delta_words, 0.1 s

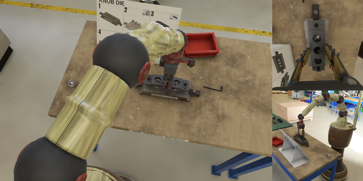R 127 877 525, -1 100 0, -19 0 -98, 55. Base. Camera 968, -2 88 47, 100 2 0

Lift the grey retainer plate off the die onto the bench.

R up 5 away 1 tipaway 0 close 10 B500500500
